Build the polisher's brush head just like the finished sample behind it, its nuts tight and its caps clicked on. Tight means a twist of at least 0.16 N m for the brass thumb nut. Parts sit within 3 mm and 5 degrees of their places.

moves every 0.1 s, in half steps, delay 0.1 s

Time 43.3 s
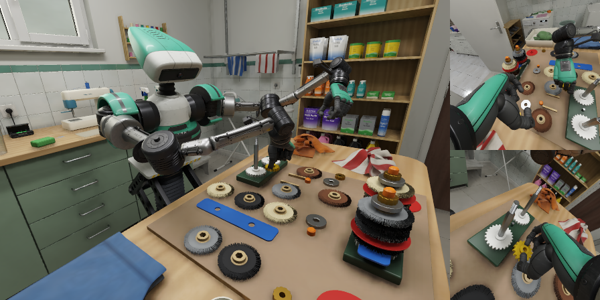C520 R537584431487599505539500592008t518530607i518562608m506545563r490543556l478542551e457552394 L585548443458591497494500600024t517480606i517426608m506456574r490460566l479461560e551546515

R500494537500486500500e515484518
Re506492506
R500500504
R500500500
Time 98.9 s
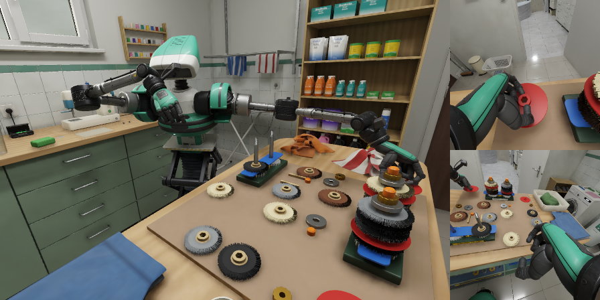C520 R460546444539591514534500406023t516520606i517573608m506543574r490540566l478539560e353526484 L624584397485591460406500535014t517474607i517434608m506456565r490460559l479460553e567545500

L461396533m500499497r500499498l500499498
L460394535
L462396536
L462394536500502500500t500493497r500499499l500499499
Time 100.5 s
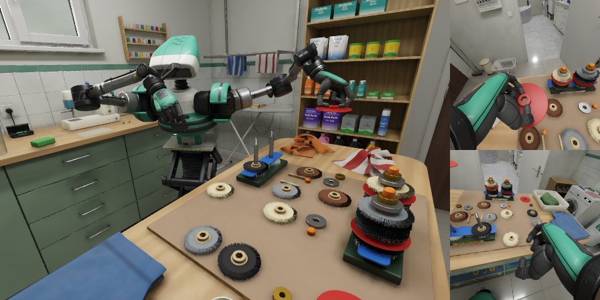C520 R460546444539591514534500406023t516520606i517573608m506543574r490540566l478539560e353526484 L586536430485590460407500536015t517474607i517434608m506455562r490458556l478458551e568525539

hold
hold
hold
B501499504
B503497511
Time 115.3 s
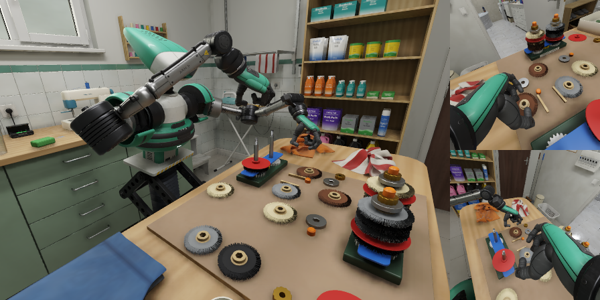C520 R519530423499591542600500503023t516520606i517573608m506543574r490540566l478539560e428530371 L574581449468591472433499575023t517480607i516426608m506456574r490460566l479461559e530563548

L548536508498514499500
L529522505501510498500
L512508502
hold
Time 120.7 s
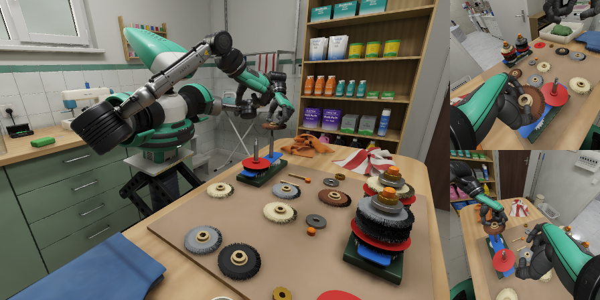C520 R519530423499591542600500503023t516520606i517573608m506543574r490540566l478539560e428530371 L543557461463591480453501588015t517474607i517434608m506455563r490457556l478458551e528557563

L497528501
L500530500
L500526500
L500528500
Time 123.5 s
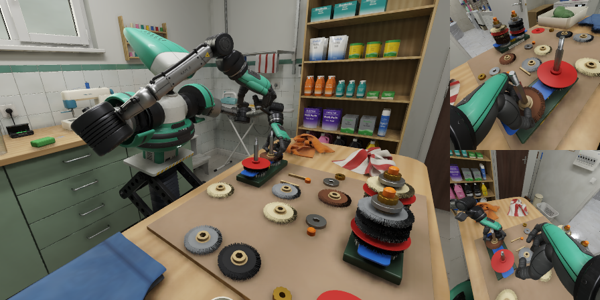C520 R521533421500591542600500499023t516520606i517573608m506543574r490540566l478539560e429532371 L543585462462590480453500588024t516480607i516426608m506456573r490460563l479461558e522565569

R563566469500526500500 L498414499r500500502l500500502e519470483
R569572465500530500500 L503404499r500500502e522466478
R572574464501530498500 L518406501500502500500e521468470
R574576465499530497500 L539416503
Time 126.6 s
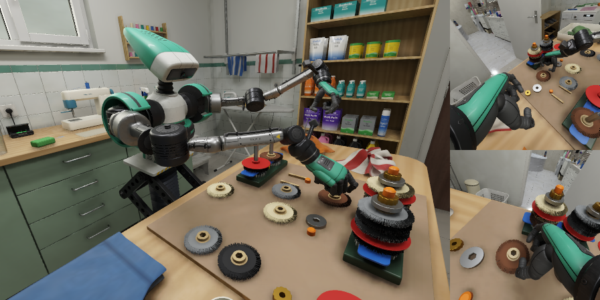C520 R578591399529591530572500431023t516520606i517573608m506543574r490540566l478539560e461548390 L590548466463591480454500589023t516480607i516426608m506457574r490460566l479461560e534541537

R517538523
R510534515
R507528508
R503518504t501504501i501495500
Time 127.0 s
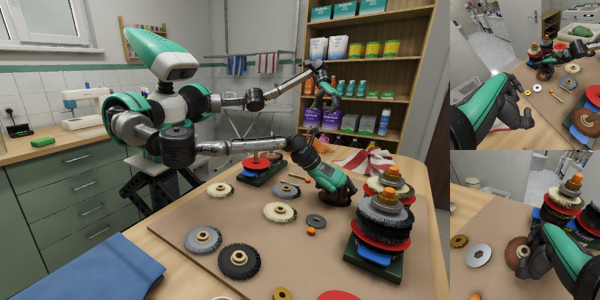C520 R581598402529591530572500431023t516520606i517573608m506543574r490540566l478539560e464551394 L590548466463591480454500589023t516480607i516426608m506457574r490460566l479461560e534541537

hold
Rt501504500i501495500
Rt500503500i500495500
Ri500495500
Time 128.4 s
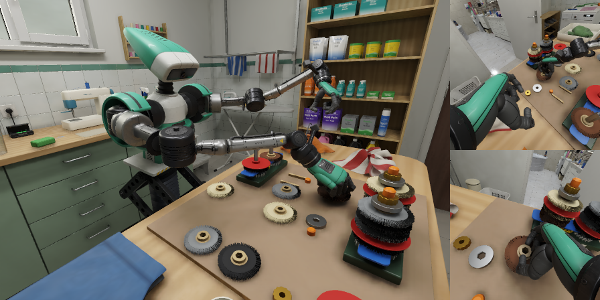C520 R580592404529591530572500431014t518526607i517566608m506543568r490540561l479540555e463548392 L590548466463591480454500589023t516480607i516426608m506457574r490460566l479461560e534541537

R465442556500492500500r500501498l500501498e480472478
R458442568502492501500t500504498i501494498m500501498r500501498e482476479
R454440575502492501500t500505497i501493497m500501498l500501499e485476482 L500500500
R454440575500490500500t500506497i501492497m500501498r500501498l500501499e487474486
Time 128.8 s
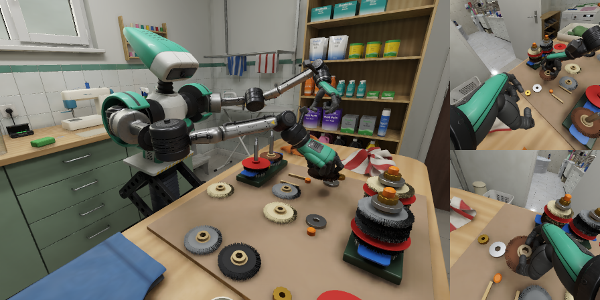C520 R572579416528591532575500434014t517526607i517566608m506544565r490541558l479541552e459542388 L590548466463591480454500589023t516480607i516426608m506457574r490460566l479461560e534541537

R454436575500490500500i502491496e490470492
R451438576501490503500t500507497e495472497
R452436579502490501500m500500499r499501499l500500499e499470502
R453440577502490501500
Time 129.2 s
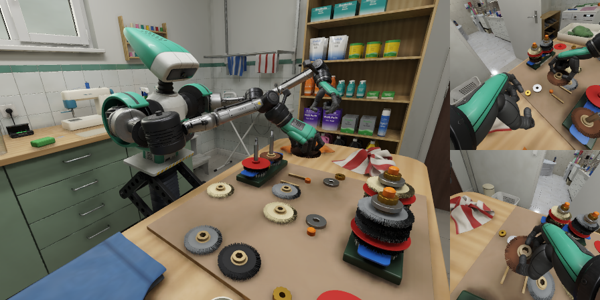C520 R562567432526591533579500439014t517526607i518566608m506545563r490542557l479542551e457536386 L590548466463591480454500589023t516480607i516426608m506457574r490460566l479461560e534540537

R455440573500492500500
R459446566499492502500
R466456557501492503500
R476470539
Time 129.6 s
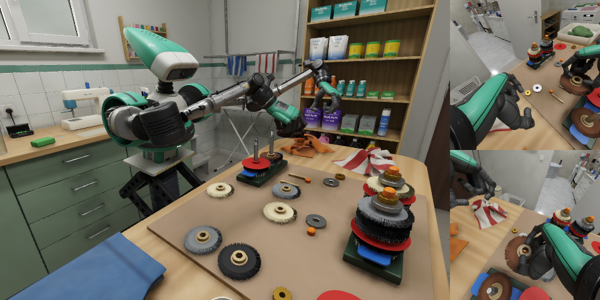C520 R553555446524591535583499444014t517526607i518566608m506545563r490542556l478542551e458531388 L590548466463591480454500589023t516480607i516426608m506457574r490460566l479461560e534540537

R488482521t500505497i501493497r500501499
R495492509500498500500t500502498i500495498r500501500
Rm500500501r500500501l500500501
Rm500500502
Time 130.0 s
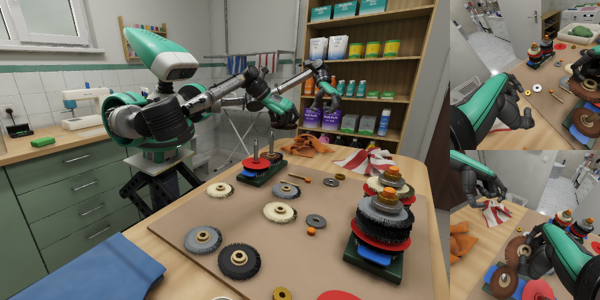C520 R551552450523591535584500445014t518526607i517566608m506545563r490543556l478542551e459530389 L590548466463591480454500589023t516480607i516426608m506457574r490460566l479461560e534540537

hold
R498500504
R494500511
R485504524500498500500e501492503
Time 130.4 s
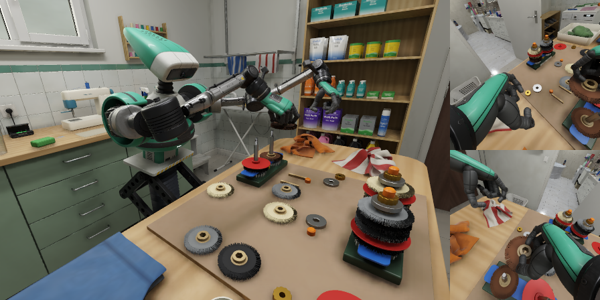C520 R550552451523591535584500445014t518526607i517566609m506545565r490543557l478542552e459530389 L590548466463591480454500589023t516480607i516426608m506457574r490460566l479461560e534540537

R476506539r500500501l501499501
R471510548500498500500
R470510550500496500500
R475514541
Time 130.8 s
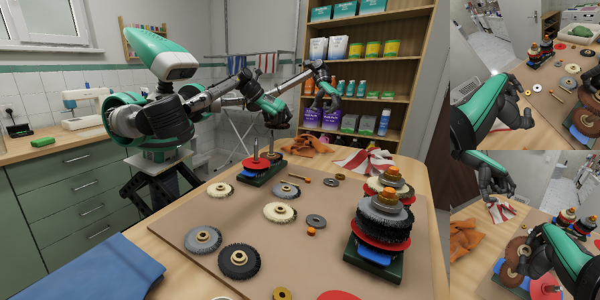C520 R545554459523591536584500447014t518526607i517566609m506545565r490542558l478541552e460529390 L590548466463591480454500589023t516480607i516426608m506457574r490460566l479461560e534540537

R485518526
R493524512
R496528503
R498528499
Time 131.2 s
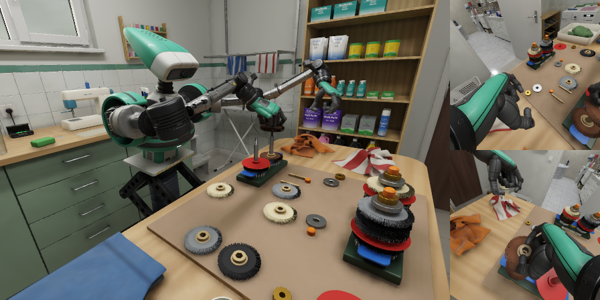C520 R542559464522591536585500447014t518526607i517566609m506545565r490542558l478541553e461531391 L590548466463591480454500589023t516480607i516426608m506457574r490460566l479461560e534540537

R500528500
R500528500
R500528500e497508496
R500532500e497508496
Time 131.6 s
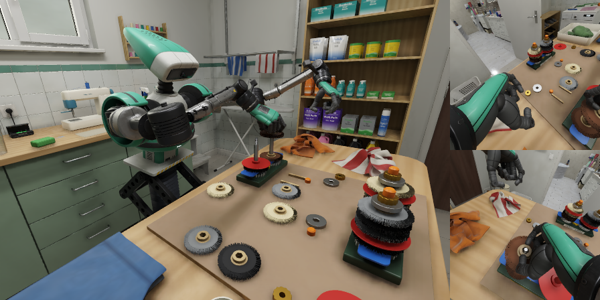C520 R543565464522591536585500447014t518526607i517566609m506545565r490542558l478541553e461534390 L590548466463591480454500589023t516480607i516426608m506457574r490460566l479461560e534540537

R500536500e499514497
R498546499e498522495
R500554500e501524498
R499554502
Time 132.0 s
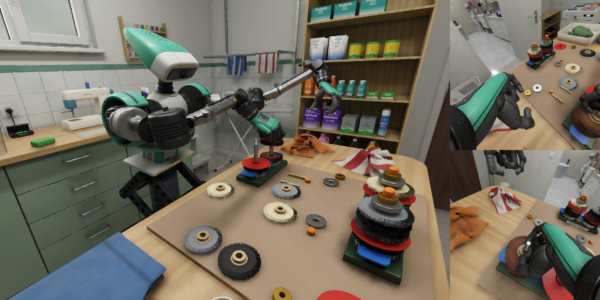C520 R543575464522591536585500447014t518526607i517566609m506545565r490542558l478541553e461538390 L590548466463591480454500589023t516480607i516426608m506457574r490460566l479461560e534541537

R499542502t498502499
R500530500
R500520500
R498514499t500501499i501497499
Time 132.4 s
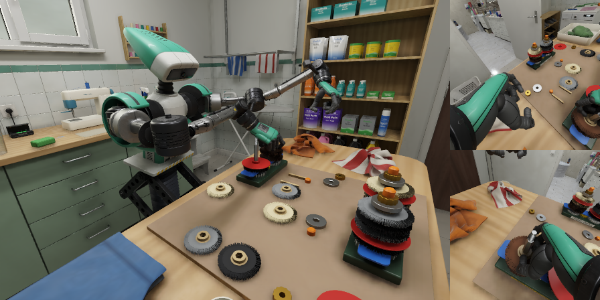C520 R543582464522591536585500447014t516526607i517566609m506545565r490542558l478541553e461541390 L590548466463591480454500589023t516480607i516426608m506457574r490460566l479461560e534540537

Rt501500500i500499500
Rt501499500i500501500
R500498500t500498500i499502500
Rt500497500i500503500
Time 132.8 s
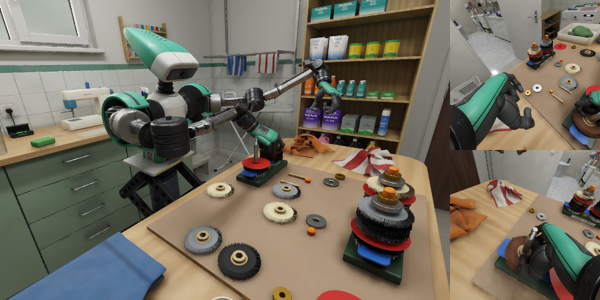C520 R542583464522591536585500447016t517525607i517567609m506545565r490542558l478541553e461542389 L590548466463591480454500589023t516480607i516426608m506457574r490460566l479461560e534540537

Rt499496500i499505500m500500501r500500501l500500501
Rt499496499i499506499m500499505r500498503
Rm500500506r500498504l500499502
Rt500499500i500502499m500500506r500500502l501498503
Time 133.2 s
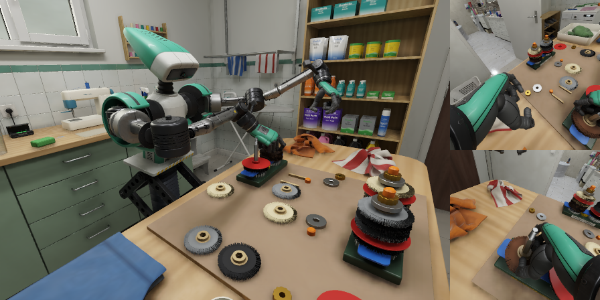C520 R543583464522591536585500447022t516521606i516573608m506544568r490541560l478541553e461542390 L590548466463591480454500589023t516480607i516426608m506457574r490460566l479461560e534540537

R500494500m500500505r500500502l501498503
R500482500r500500502l501499503
R499460502
R497432501r500500502l500500502e499464502
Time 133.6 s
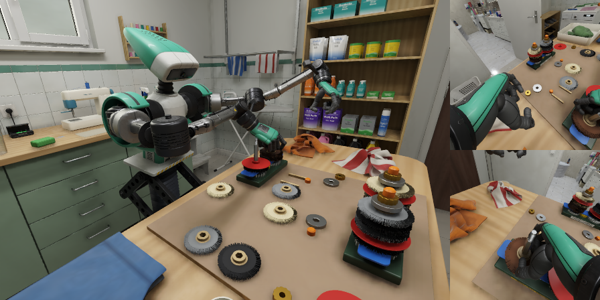C520 R543579464522591536585500447023t516520607i516574608m506544574r490541563l479538557e461540390 L591548466463591480454500589023t516480607i516426608m506457574r490460566l479461560e534540537

R495410497500498500500r500500502e496454500
R488400489500496500500e488454493
R473412471500488500500r500500501l500501501
R449436447500478500500
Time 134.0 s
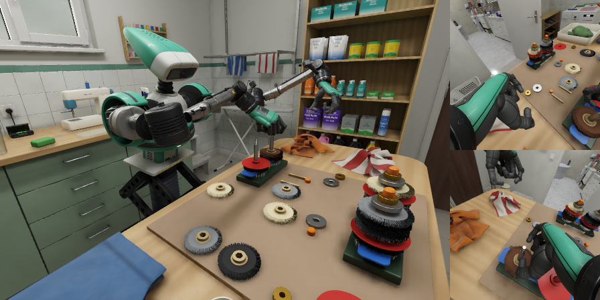C520 R540560461521591537587500451023t516520607i516574608m506544574r490541565l479539559e458532387 L591548466463591480454500589023t516480607i516426608m506457574r490460566l479461560e534540537

R432458428500470500500
R425470420500466500500
R424480419500464500500e393516441
R424498422501464503500
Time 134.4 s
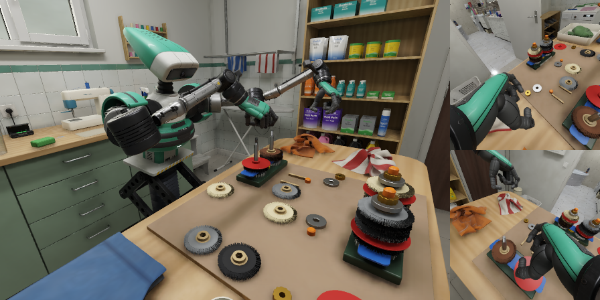C520 R525553445513591540596499472023t516520607i516574608m506544574r490541566l478539559e438534374 L590548465463591480454500589023t516480607i516426608m506457574r490460566l479461560e534540537

R427520425501464503500
R434544429499462502500
R440562435500462500500
R445576442502464501500
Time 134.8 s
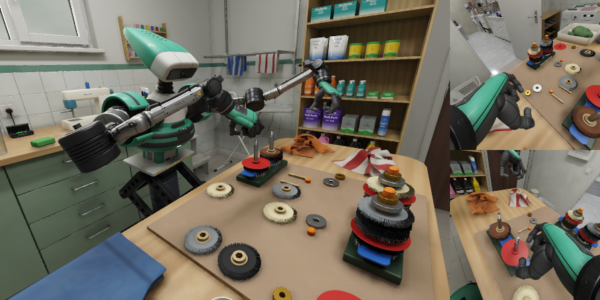C520 R510561431501591542600499498023t516520607i516574608m506544574r490541566l478539559e416542367 L590548466463591480454500589023t516480607i516426608m506457574r490460566l479461560e534540537

R449582444501466503500
R448586446499466502500
R449582447500466500500
R454576452500468500500
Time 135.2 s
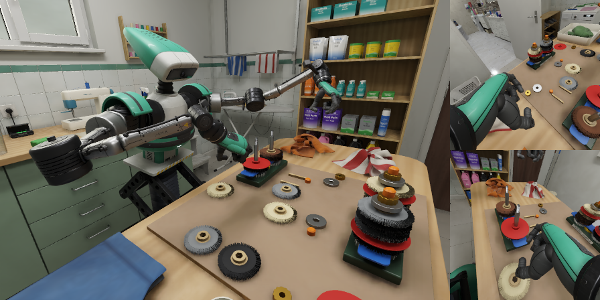C520 R499578419491590542597500522023t516520607i516574608m506544574r490541566l478539559e401547367 L590548466463591480454500589023t516480607i516426608m506457574r490460566l479461560e534540537

R462562461500474500500
R474544472497482501500
R485524485497490501500
R492510493
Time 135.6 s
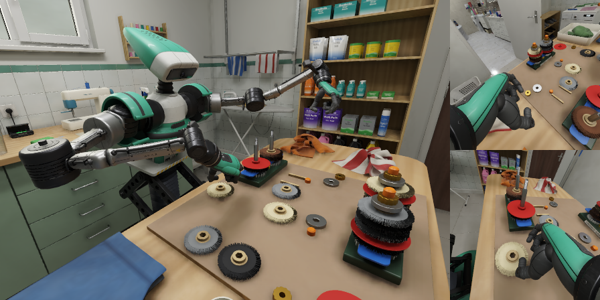C520 R493588413485591540593500536023t516520607i516574608m506544574r490541566l478539559e396549368 L590548465463591480454500589023t516480607i516426608m506457574r490460566l479461560e534540537

hold
hold
hold
R499504506
R496510511
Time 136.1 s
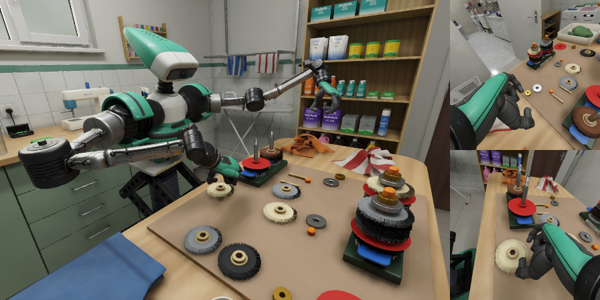C520 R493588413485591539593500536023t516520607i516574608m506544574r490541566l478539559e395549368 L590548466463591480454500589023t516480607i516426608m506457574r490460566l479461560e534540537

R490520522
R487530527
R487536527
R492536518e497500501
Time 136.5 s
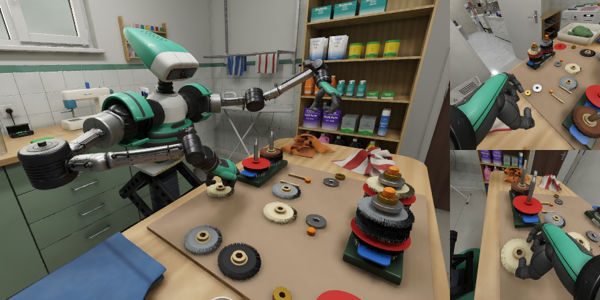C520 R490594418485591539593500536023t516520607i516574608m506544574r490541566l478539559e394550368 L590548466463591480454500589023t516480607i516426608m506457574r490460566l479461560e534540537

R494530511500498500500
R498520504t500503500i500497500
R499510502t501505500i501495500
R500502500500502500500
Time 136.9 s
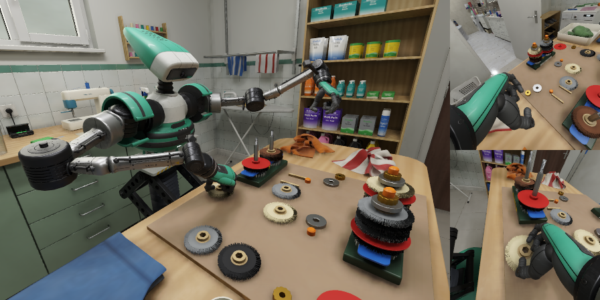C520 R490599419484591539593500537020t517523607i517571608m506544574r490541566l478539559e394550368 L590548466463591480454500589023t516480607i516426608m506457574r490460566l479461560e534540537

Ri501495500
Rt500502499i500495500
Ri500495500
Rt500498500i500499500
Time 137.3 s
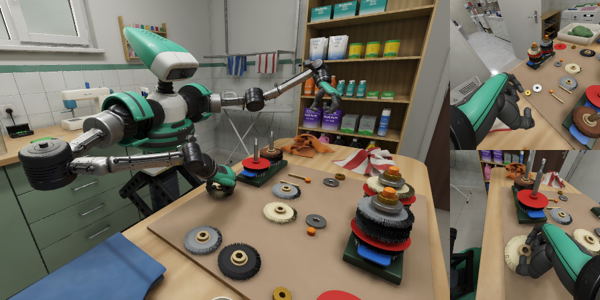C520 R490599419485591539593500536015t517525606i517566608m506544574r490541566l478539559e394550368 L590548466463591480454500589023t516480607i516426608m506457574r490460566l479461560e534540537

Rt500501499i501498498
Rt500503499i501497498m500500497r500500498l501500498
R499498502t500504499i500496499r500500497
R499488502m500500497l501500497
R500474500t500504498i501494498m500500497r500500497
R504454502t500503499i501495499m500500497r500500497l500500498
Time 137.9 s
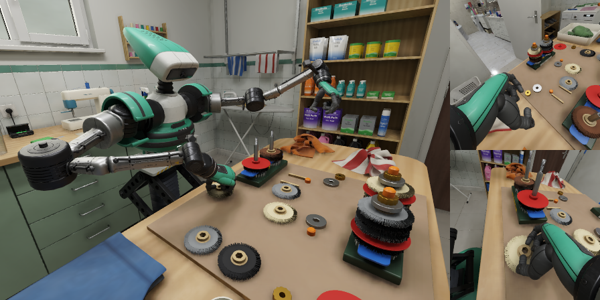C520 R490597419485591539593500536014t517526607i517566608m506544571r490541563l479539557e394549368 L590548465463591480454500589023t516480607i516426608m506457574r490460566l479461560e534540537

R511440506500498500500t500502499i501495498m500500497l500500498
R524430511500490500500m500500497r500501497l500501498
R537424516502482501500l500501498
R548416520502478501500
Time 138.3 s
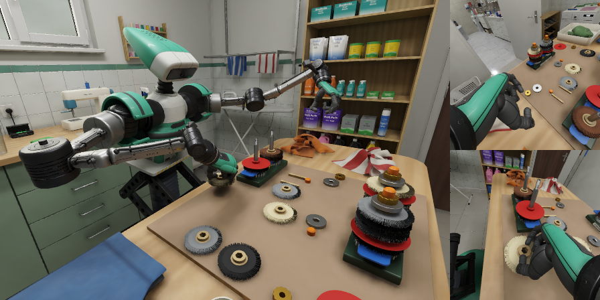C520 R493585421483591539592500540014t518526607i518566608m506544567r490541559l479540554e402549367 L590548466463591480454500589023t516480607i516426608m506457574r490460566l479461560e534540537

R553410525500476500500e597488499
R554406526500476500500e600478505
R554406526500476500500e602474513
R558410527500476500500e607472522
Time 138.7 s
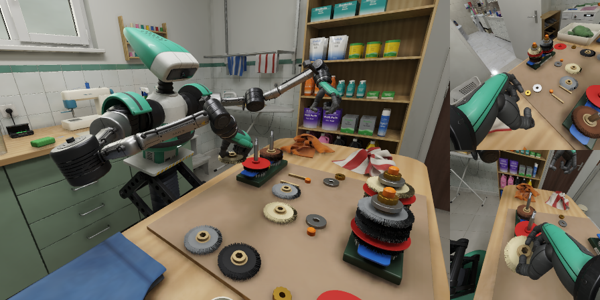C520 R504566425476590536583500555014t518526607i518566608m506544566r490542559l479540553e423545368 L591548465463591480454500589023t516480607i516426608m506457574r490460566l479461560e534540537

R563420530500474500500e608470532
R576446535500476500500e612472546
R590472540500478500500t500503498m500500499r500501499e609480558
R591490541501478498500t500504498i501494498m500501498l500501499e605482567
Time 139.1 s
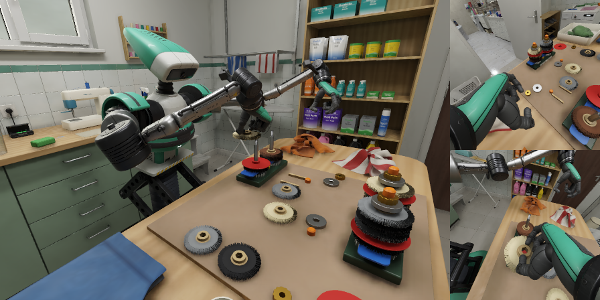C520 R519551432470590531572500570014t518526607i518566608m506544566r490542559l479540553e446539378 L590548465463591480454500589023t516480607i516426608m506457574r490460566l479461560e534540537

R582500538501480498500t500505497r500501498e590484568
R561502527498488499500i501493497m500501498l500501498
R537502516498494499500t499506497i501492496
R515500506t500507497i502491496
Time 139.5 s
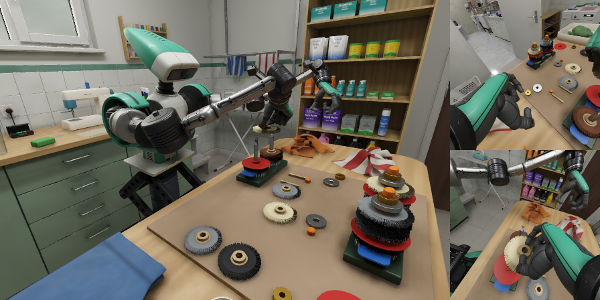C520 R534551439466590527563500578014t518526607i517566608m506545563r490543557l478542552e461536390 L591548466463591480454500589023t516480607i516426608m506457574r490460566l479461560e535541537

Rt499504498i501493497r499501499
R501500498501500498500t500502499i501495498
Rm500499501r500500501l500500501
Rt500502498
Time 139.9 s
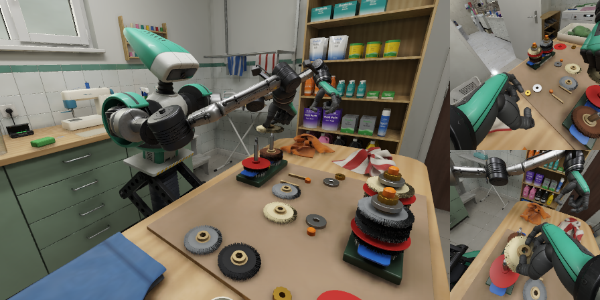C520 R535551439467590527562500578014t517526607i518566608m506545563r490543556l478542551e462537391 L590548466463591480454500589023t516480607i516426608m506457574r490460566l479461560e534541537

R499500502m500499502
R501500507
R504502518
R511504538
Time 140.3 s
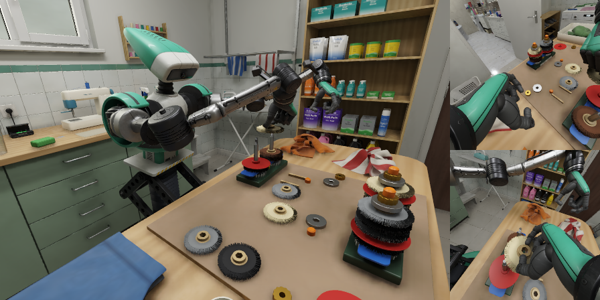C520 R535551440467590527562499578014t518526607i518566608m506544565r490543557l478542552e462537391 L590548466463591480454500589023t516480607i516426608m506457574r490460566l479461560e534541537

R516506557501500498500
R521510573504502497500
R523510579e524500531
R520510571l501499501
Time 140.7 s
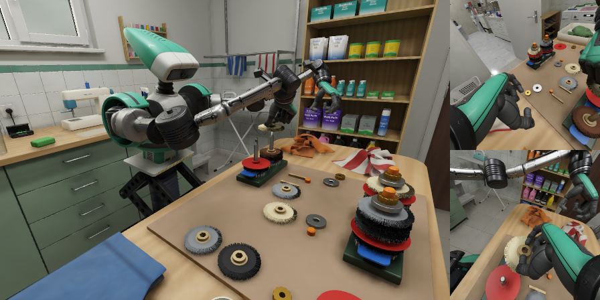C520 R539553453467590528562498578014t518526607i518566608m506544565r490543557l478542552e467537397 L591548466463591480454500589023t516480607i516426608m506457574r490460566l479461560e534541537

R516508557502500496500t500503498i501494497m500501499l501500500
R510516535r500500499
R503522515t499502499i500495498
R500528504r500499500
